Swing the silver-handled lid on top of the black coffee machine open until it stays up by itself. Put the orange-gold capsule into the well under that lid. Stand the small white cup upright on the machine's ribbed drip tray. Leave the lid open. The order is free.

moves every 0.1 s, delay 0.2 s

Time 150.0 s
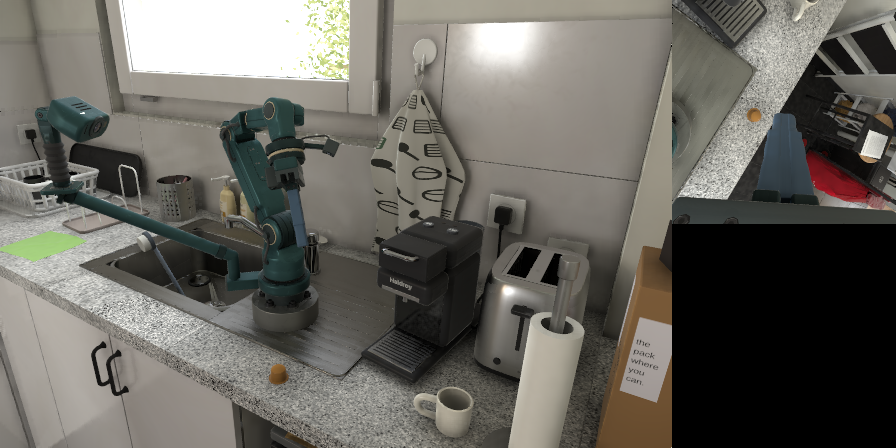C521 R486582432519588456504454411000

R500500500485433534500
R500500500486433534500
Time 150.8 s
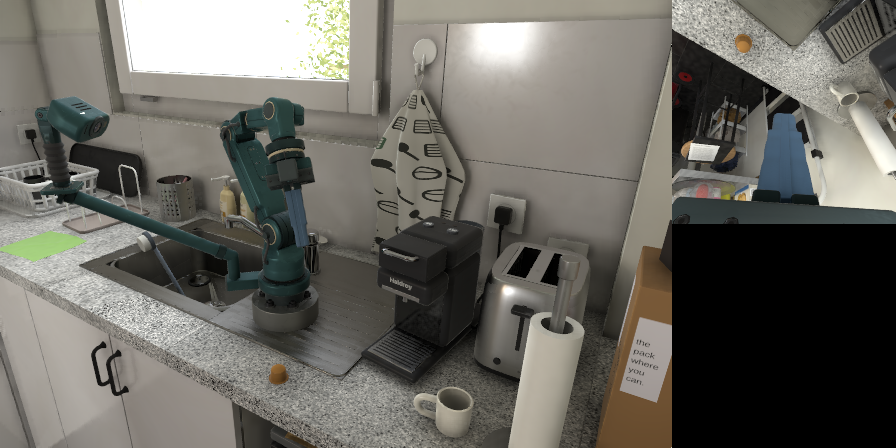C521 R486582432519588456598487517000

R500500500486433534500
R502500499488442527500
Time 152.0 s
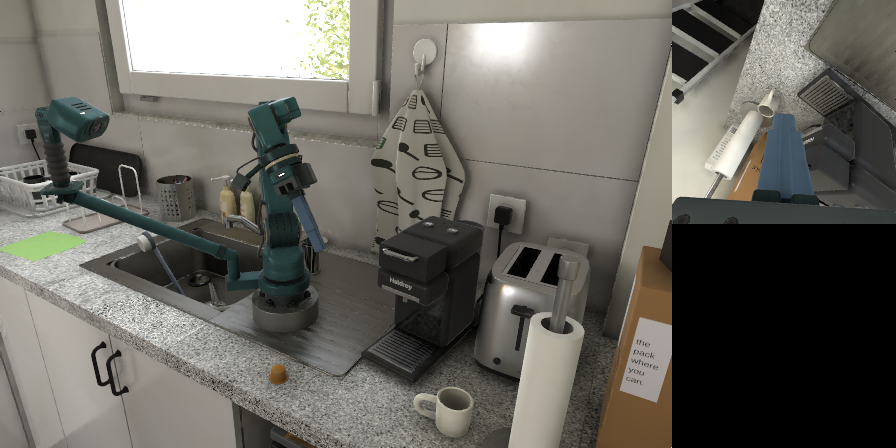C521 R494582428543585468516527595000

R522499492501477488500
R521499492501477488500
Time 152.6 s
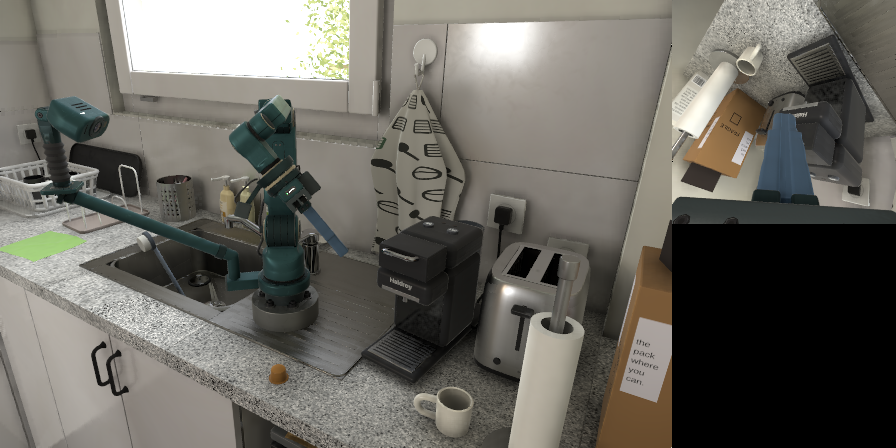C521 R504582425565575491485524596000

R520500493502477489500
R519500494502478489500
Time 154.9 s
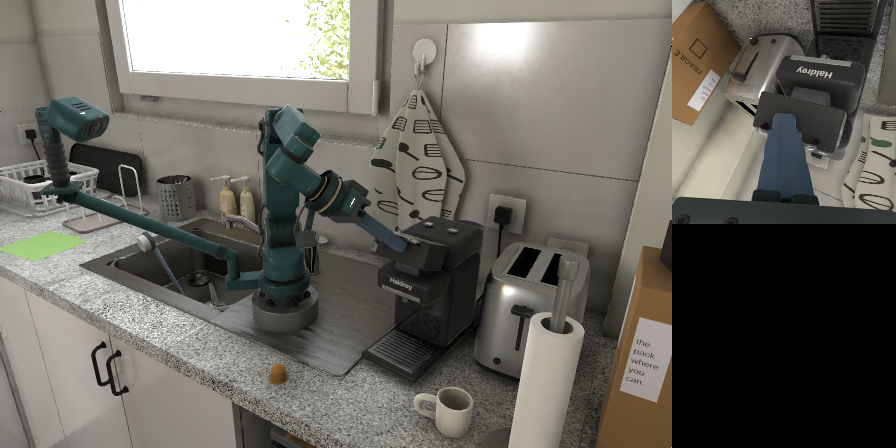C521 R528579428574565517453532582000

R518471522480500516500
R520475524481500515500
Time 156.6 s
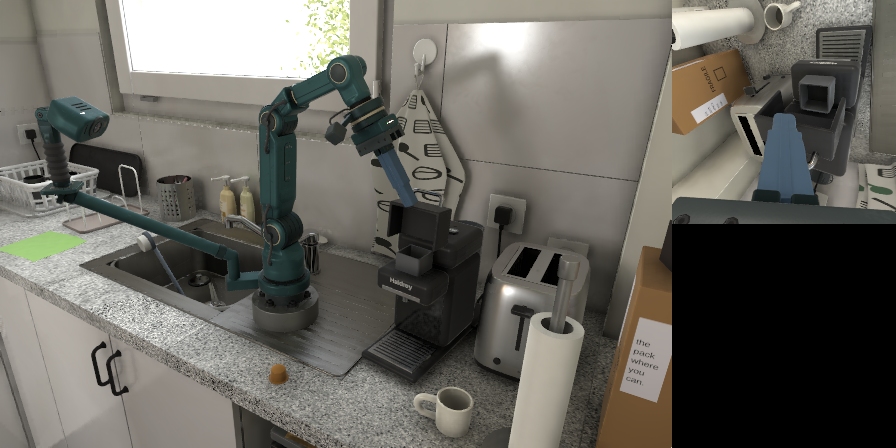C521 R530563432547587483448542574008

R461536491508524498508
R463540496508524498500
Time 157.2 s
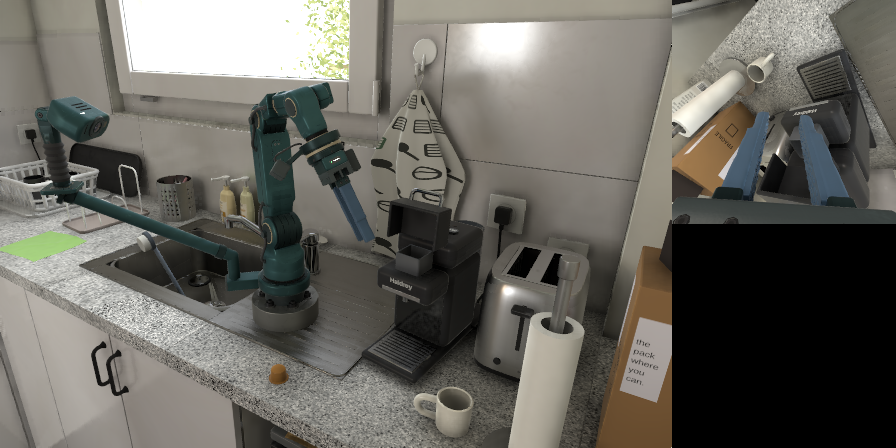C521 R511577425543587478482533593031

R463543500509524498506
R464542500509524498500
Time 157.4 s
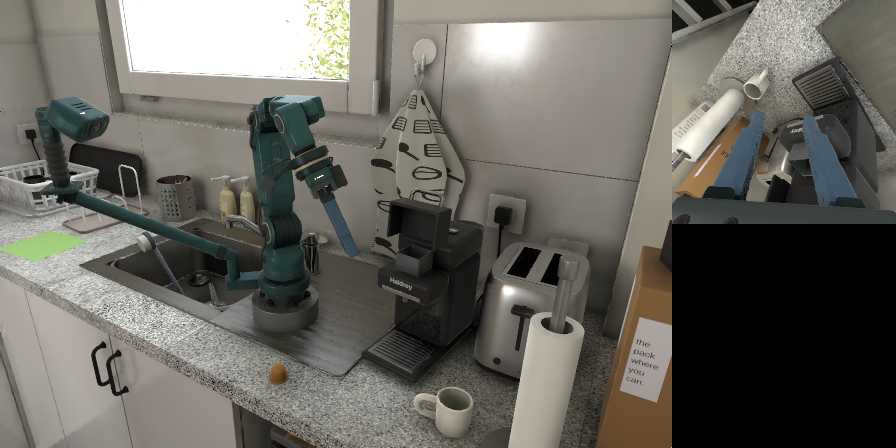C521 R506584425542588476494529596039

R464542500508524498500
R464542500508523498500
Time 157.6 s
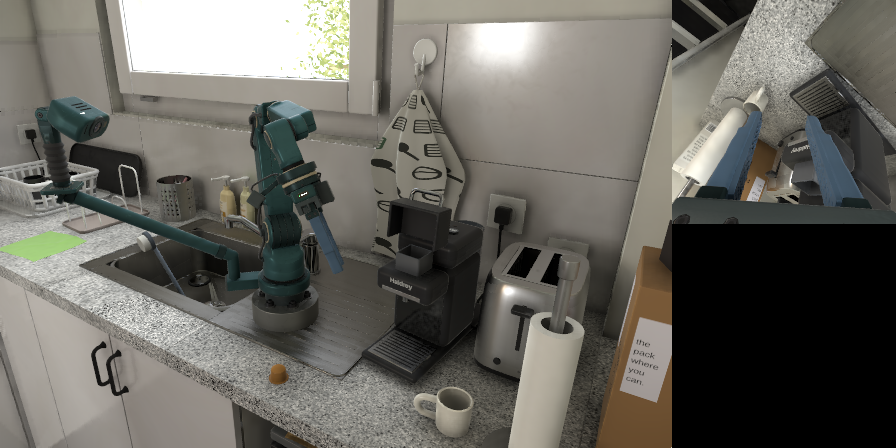C521 R500591425540588475506524597045

R463543501508523498500
R463543501509523498500
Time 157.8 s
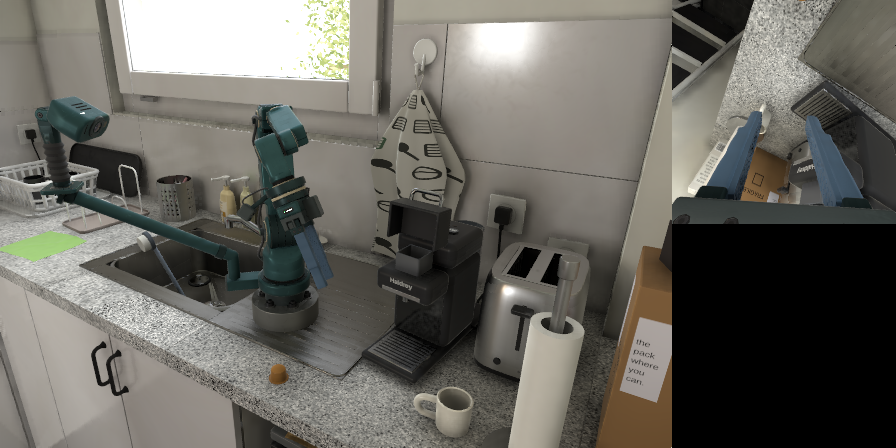C521 R494597425538589474519520596045

R463542501509524498500
R463542501509524498500
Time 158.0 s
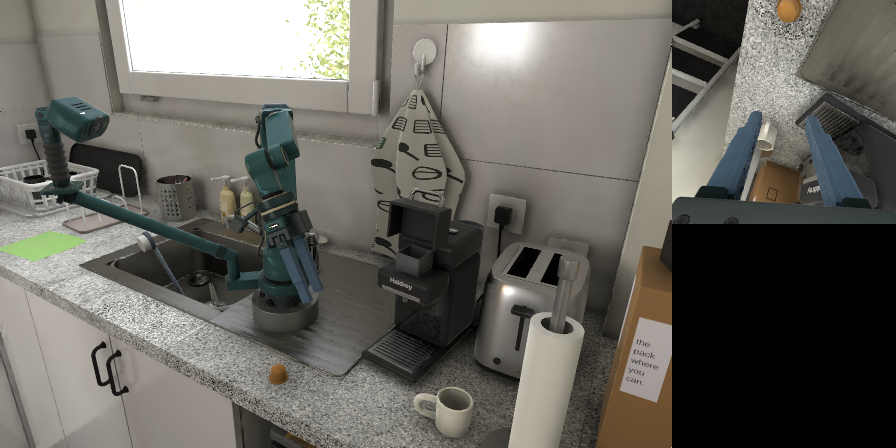C521 R489604425536589474531515594045

R464541501508523498500
R468537501507520498500
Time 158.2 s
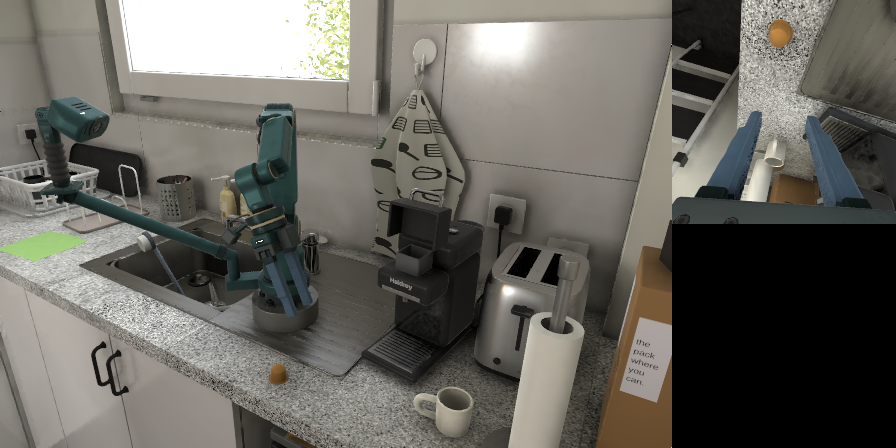C521 R483611425534590474543510590045

R474530501506517499500
R483520501
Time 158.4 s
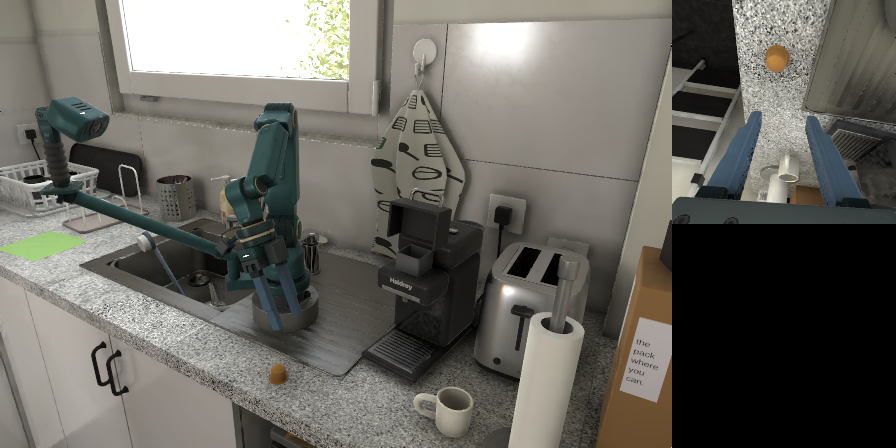C521 R478617425532591474554505584045

R491511501502506500500
R496504500
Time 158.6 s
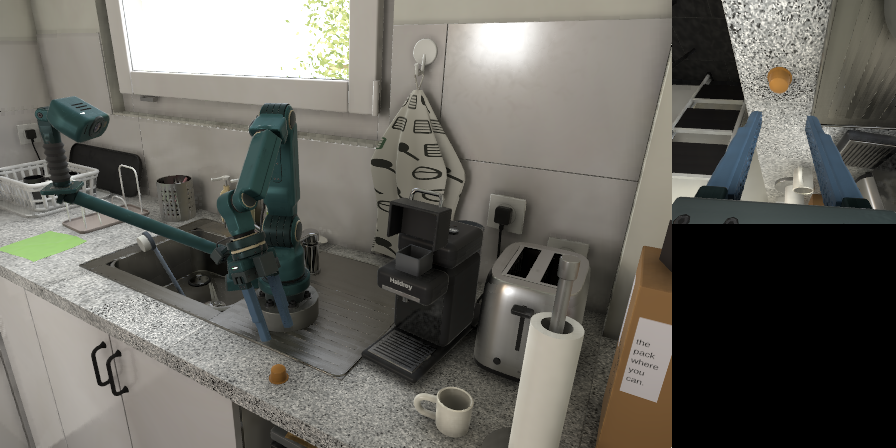C521 R473622425531591474562501578045

hold
hold
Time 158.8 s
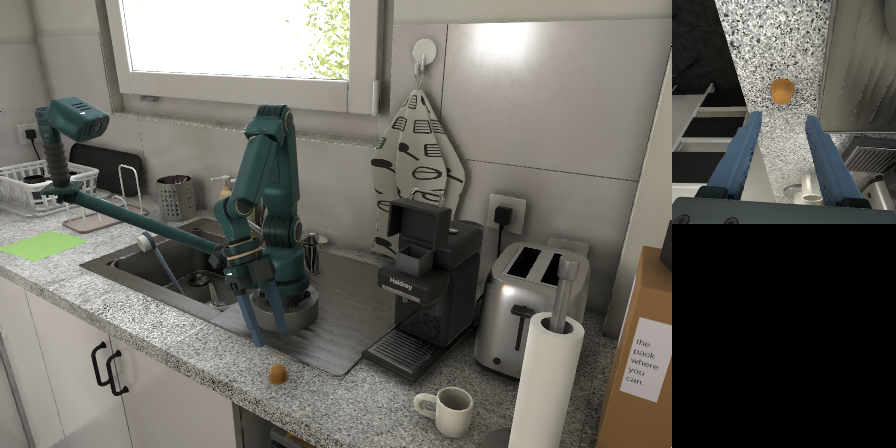C521 R471625425530592474566500575045

hold
R503513496500500500496
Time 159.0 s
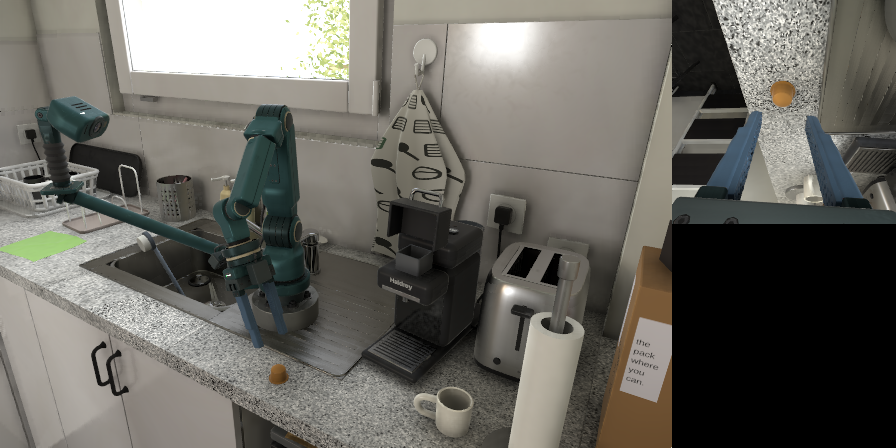C521 R471625425529592474566500575045

R507526492
R509533491
R508531492
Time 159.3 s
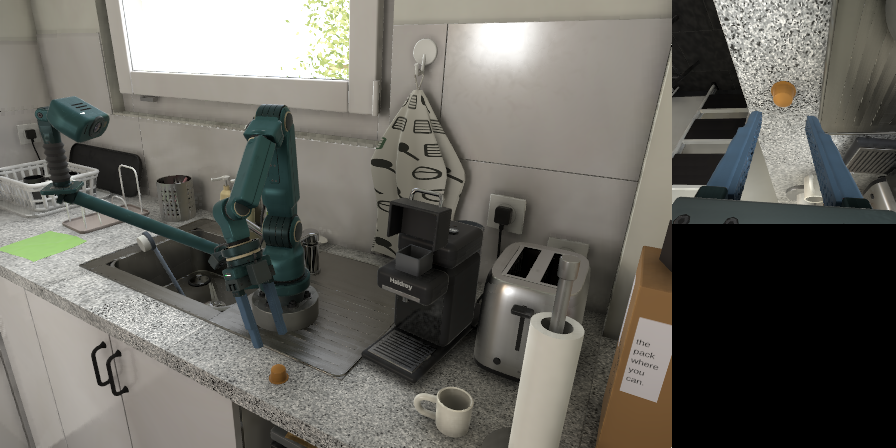C521 R471626424529592474566500575042

R507526493
R506521495
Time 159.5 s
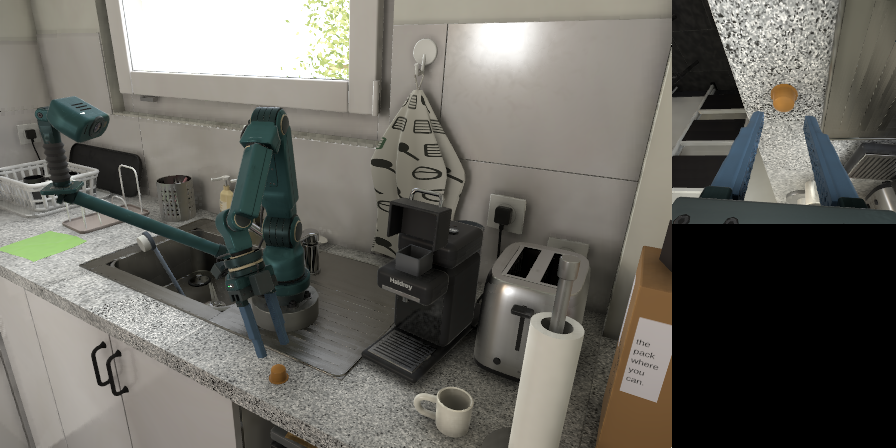C521 R472631423530592474566500575041

R504514496
R502508498
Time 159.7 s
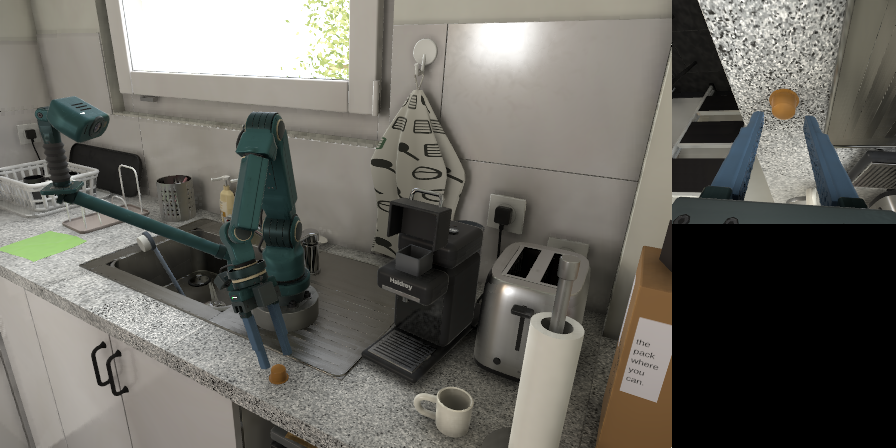C521 R473635422530592474566500575041

hold
R500501500500500500496
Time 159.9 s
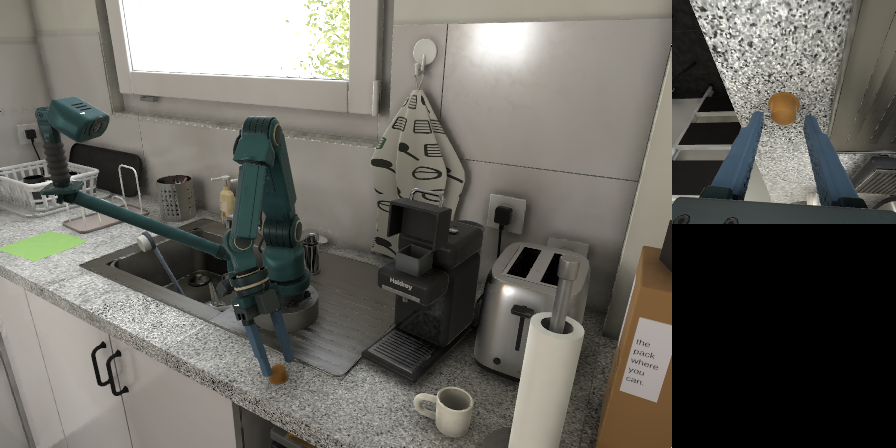C521 R474638421530592474566500575041

hold
R500500500500500500496
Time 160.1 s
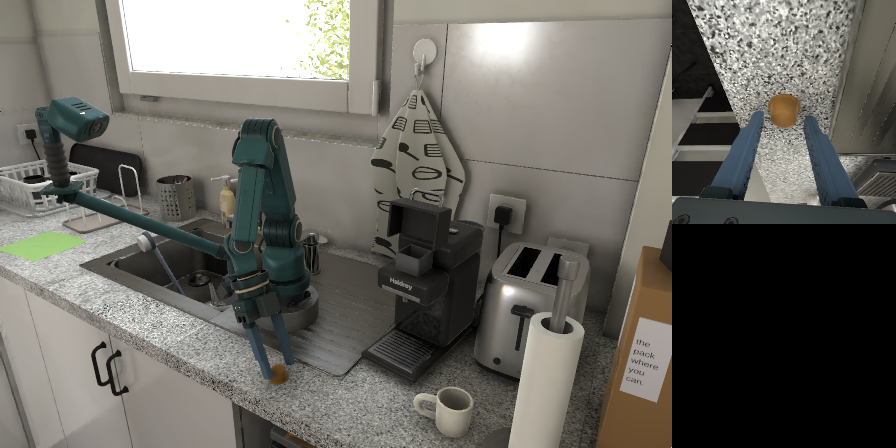C521 R474639421529592474566500575041

R500500500500500500496
R500500500500500500496
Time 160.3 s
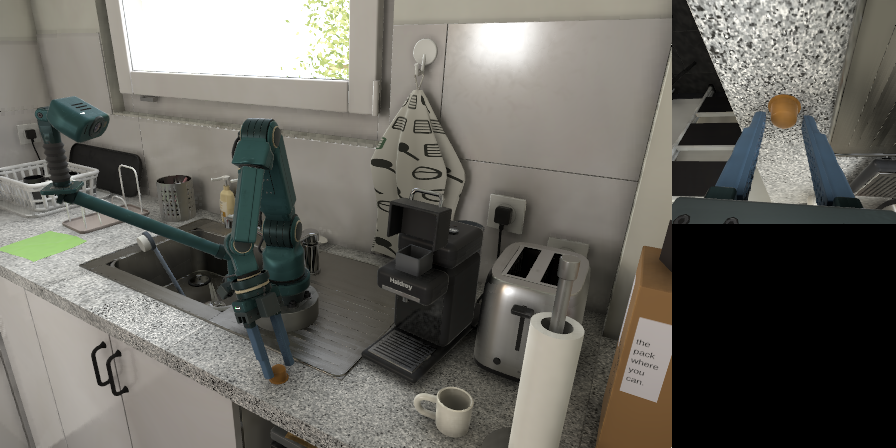C521 R474639421529592474566500575037

R500500500500500500496
R500500500500500500496
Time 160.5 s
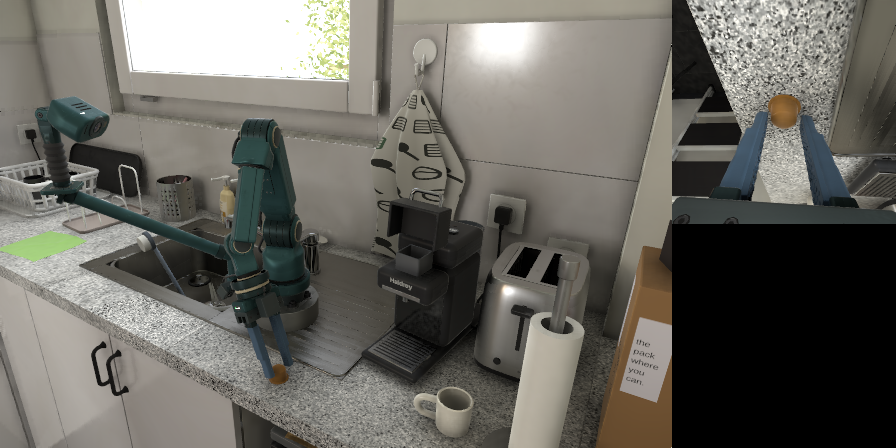C521 R474639421529592474566500575033

R500500500500500500496
hold
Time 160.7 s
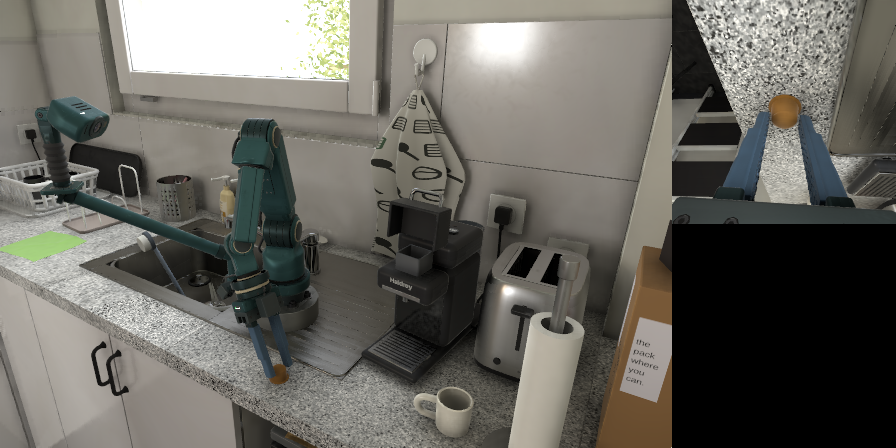C521 R474639421529592474566500575030

R500500500500500500496
R500498500
R500488500
R500477500
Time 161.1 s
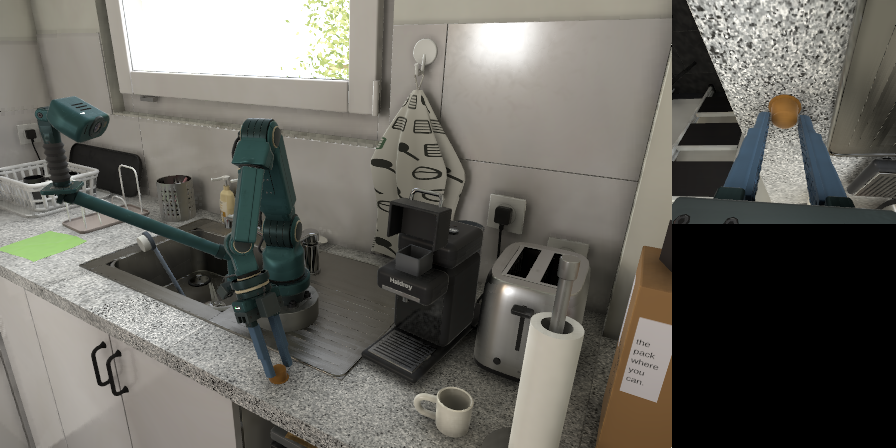C521 R474639421529592474566500575030

R500471500
R500473500
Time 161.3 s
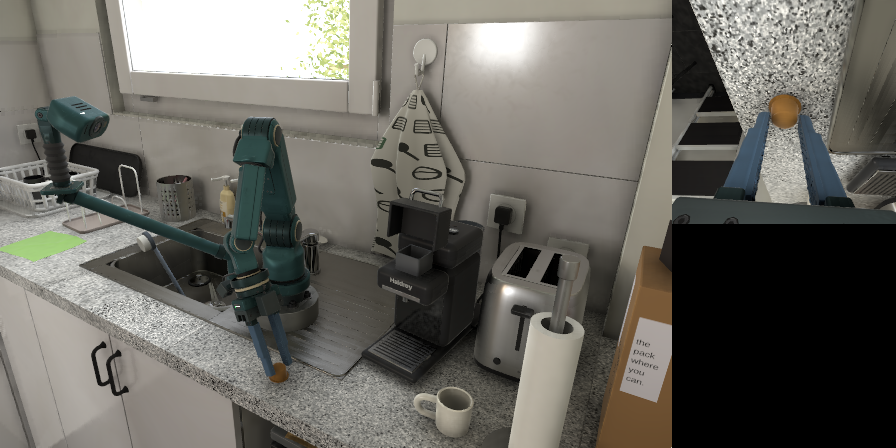C521 R474637421529592474566500575030

R500481500
hold
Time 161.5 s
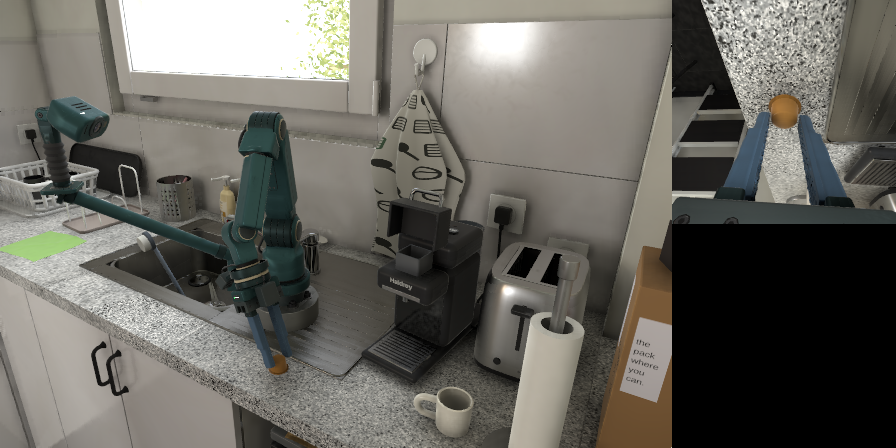C521 R474632421529592474566500575030

hold
hold
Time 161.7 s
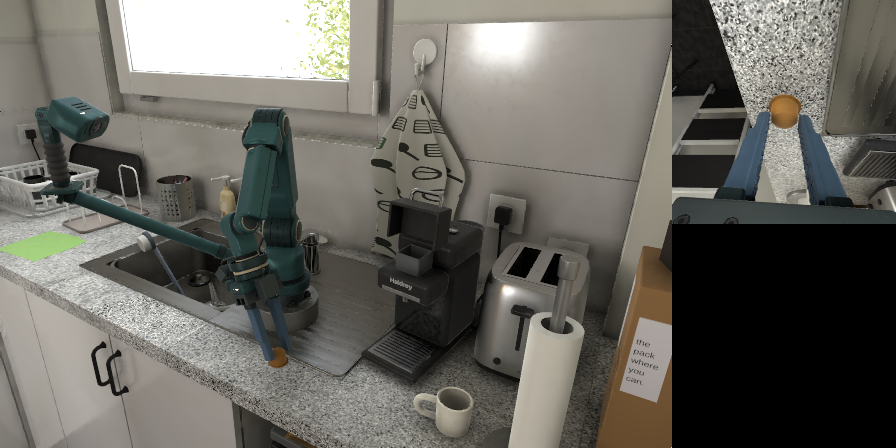C521 R474629421529592474566500575030

hold
hold
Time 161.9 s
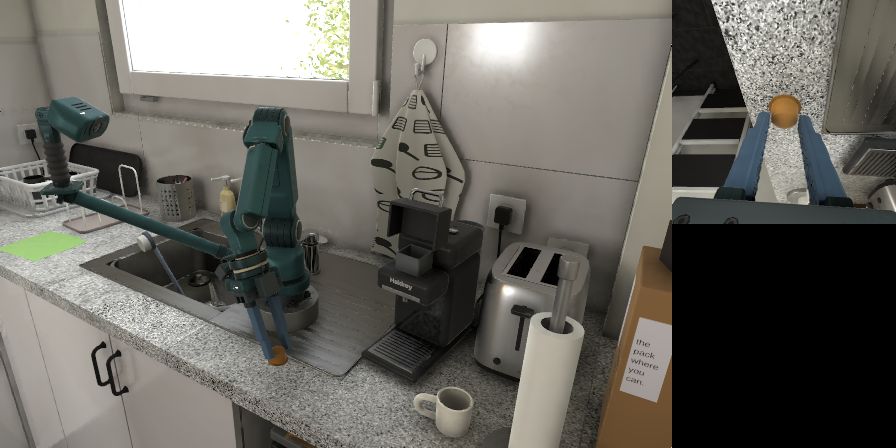C521 R474629421529592474566500575030

R510490501500493500500
R520481502500486499500
R529472503500480498500
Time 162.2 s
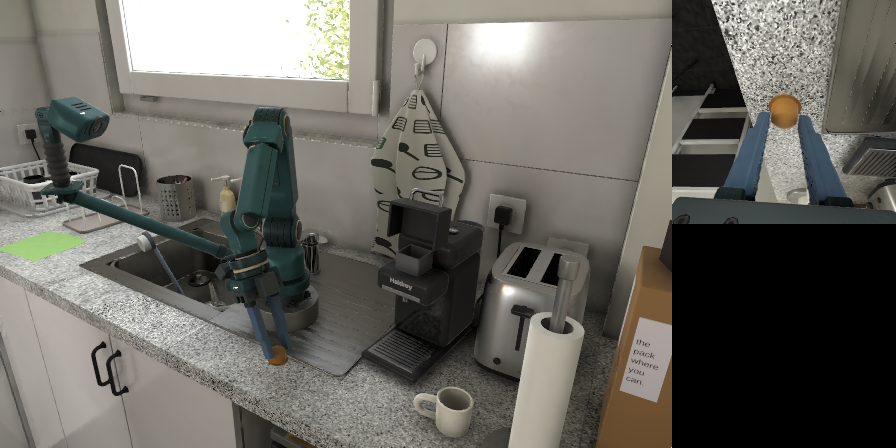C521 R475629421529592474566500575030

R534468504500477498500
R536465505500476497500
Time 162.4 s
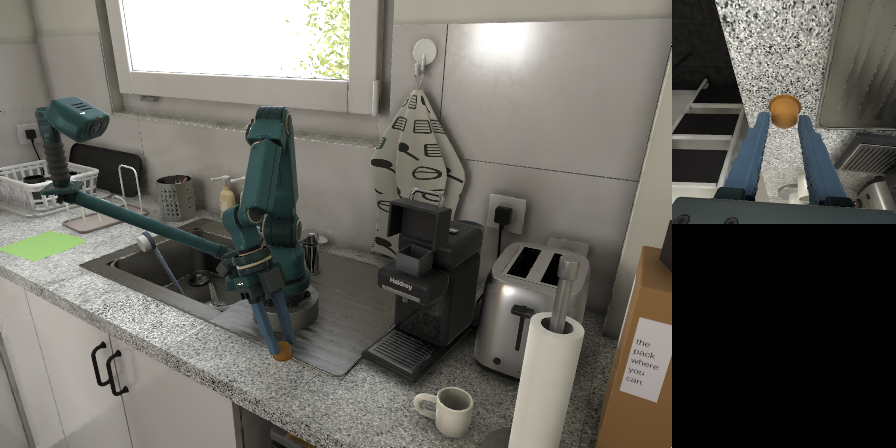C521 R478626421532592476560500580030

R536465505500475497500
R536464505500475497500
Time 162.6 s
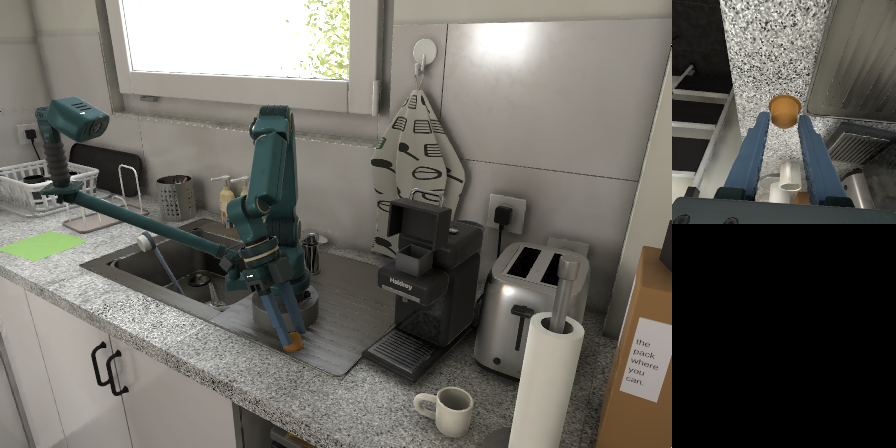C521 R483621422535592481550499587030

R536465505500475497500
R536465505500475497500
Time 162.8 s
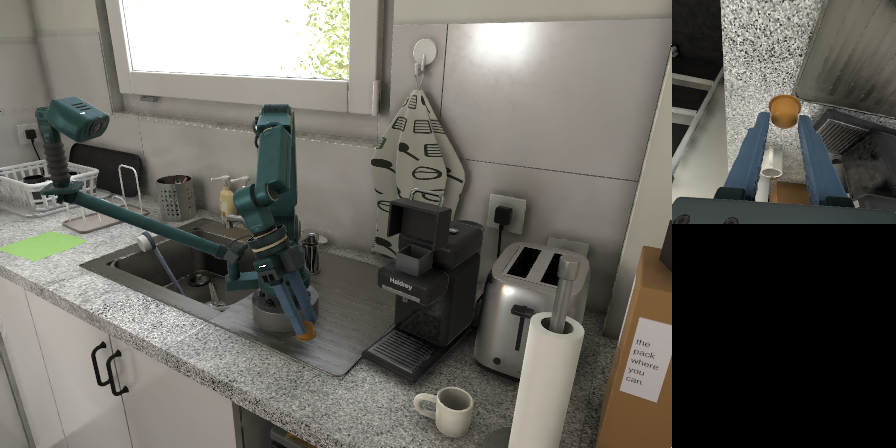C521 R489615422539591486538499593030

R536465505500475497500
R536464505500475497500
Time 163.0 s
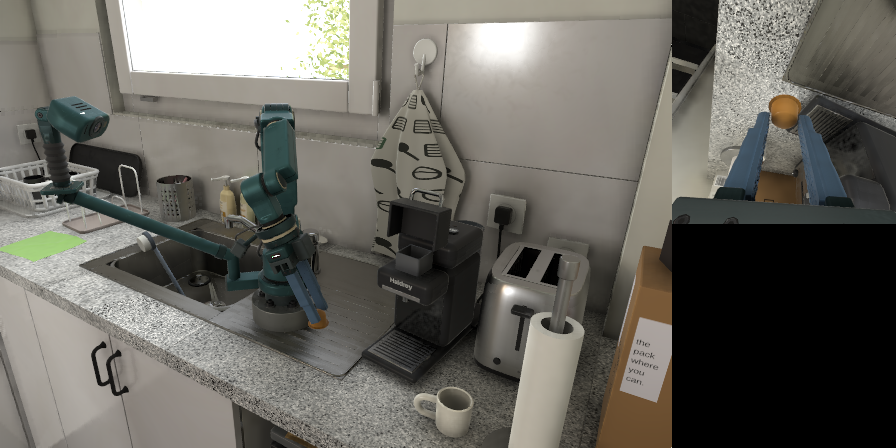C521 R494609423541591491525498597030

R536464505499475497500
R536464505499475497500
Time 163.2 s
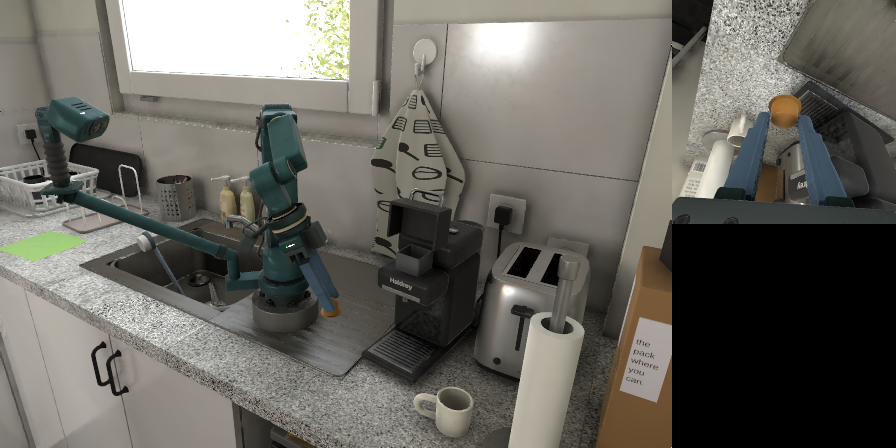C521 R500604424543590497512498599030

R535465505500475497500
R535465505500475497500
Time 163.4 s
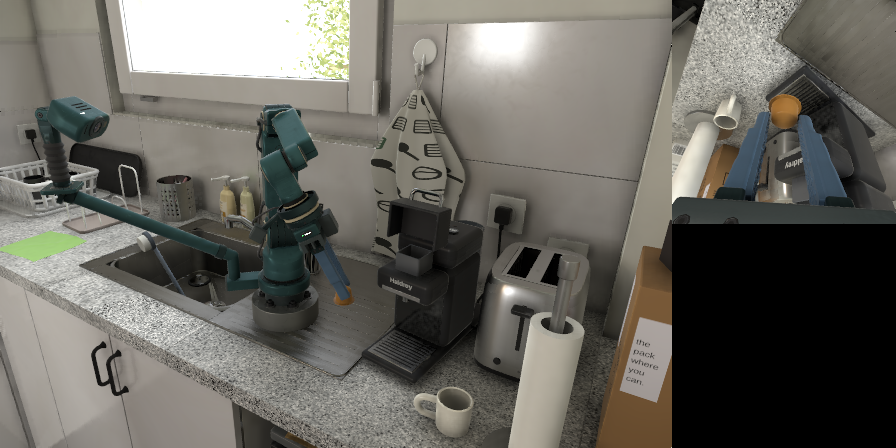C521 R505598425544590502498498600030

R535465505500474497500
R535466507500474497500
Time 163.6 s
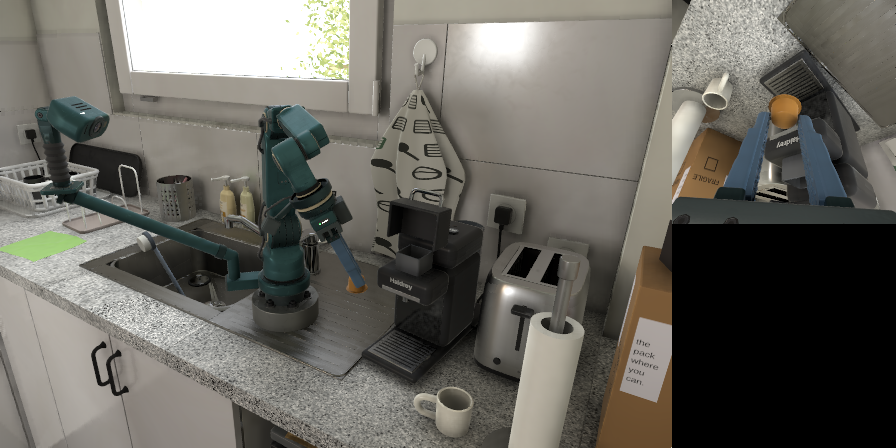C521 R511593425545589508484498599030

R536469509500475497500
R537475515500476498500
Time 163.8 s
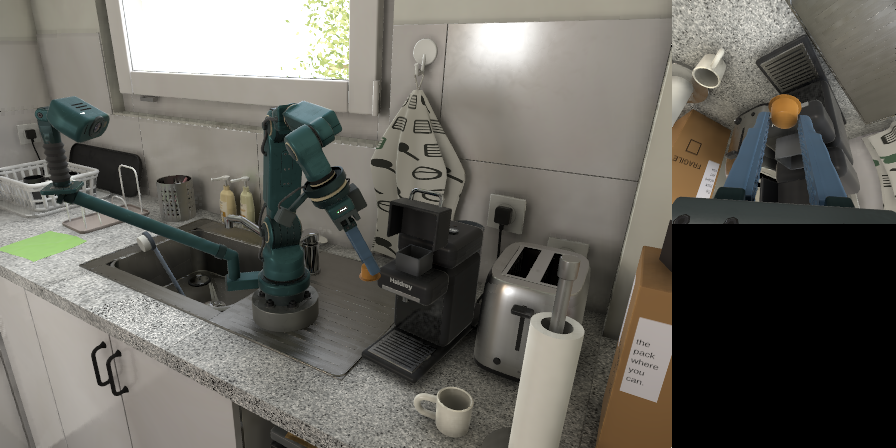C521 R516587426544589515471499596030

R537482521500477498500
R536491527500479498500
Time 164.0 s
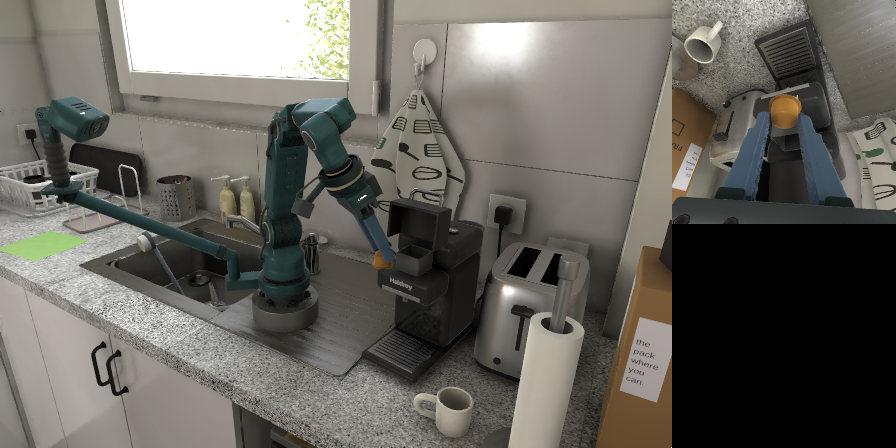C521 R522582428543588521458499591030

R532499529500482499500
R524507523500487499500
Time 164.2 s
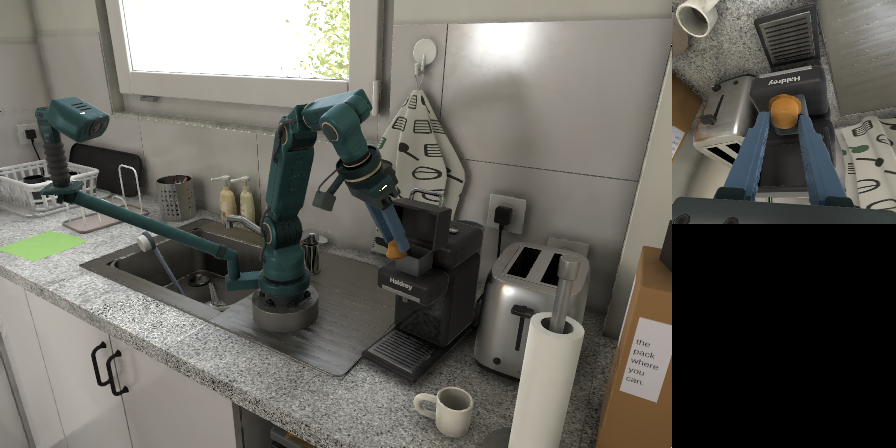C521 R528580431540588526447499585030

R515512515500492499500
R508516508500495499500
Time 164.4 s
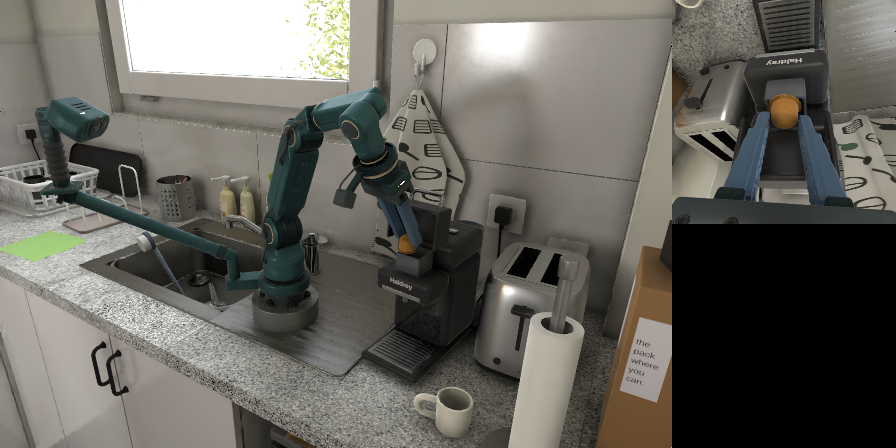C521 R533580436538588530439500579030

R503517504
R501513502
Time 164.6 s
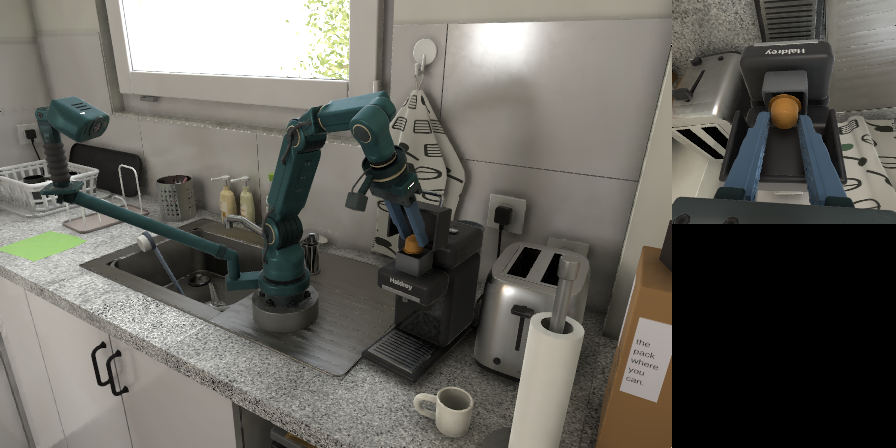C521 R535582438537587531435500576030

hold
hold
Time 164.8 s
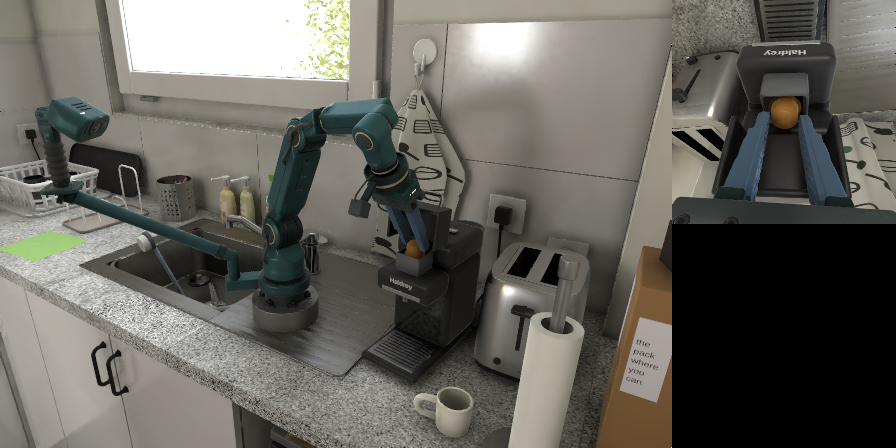C521 R536584439537587532434500575030

hold
hold
